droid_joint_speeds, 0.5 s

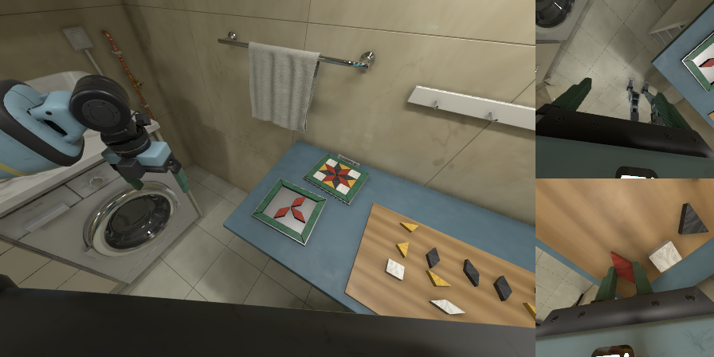R joints 101 129 -115 111 83 -56 -44, 99 -635 821, 0 -1 -100, 46 -89 1, 29. L joints 109 60 -79 118 92 -98 57, 432 286 1011, 0 0 -100, 0 -100 0, 110. Torso joints 444. Base. Camera 170 5 1355, 66 4 -75, 7 -100 0

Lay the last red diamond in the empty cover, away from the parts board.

[-0.04, -0.12, 0.18, 0.46, -0.18, -0.19, 0.66, 0.79, 0.00, 0.00, 0.00, 0.00, 0.00, 0.00, 0.00, 0.00, -0.001, 0.000, 0.000, 0.000]
